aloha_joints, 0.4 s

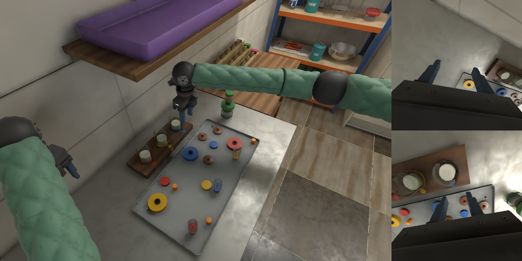R joints 67 32 -64 64 66 -93 28, 991 -296 116, 0 -1 -100, 0 -100 1, 44. L joints 67 12 -37 50 40 -105 29, 1059 198 205, 1 0 -100, 18 -98 0, 75. Torso joints 763. Base. Camera 599 232 725, 37 -57 -73, -84 -54 -1
[1.176, 0.216, -0.653, 0.867, 0.705, -1.834, 0.513, 0.68, 1.174, 0.550, -1.116, 1.125, 1.151, -1.618, 0.486, 0.40, 0.763, 0.000, 0.000, 0.000]

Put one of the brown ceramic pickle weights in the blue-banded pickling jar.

[1.179, 0.214, -0.653, 0.860, 0.705, -1.832, 0.510, 0.68, 1.082, 0.666, -1.134, 1.326, 1.162, -1.579, 0.567, 0.34, 0.762, 0.000, 0.000, 0.000]
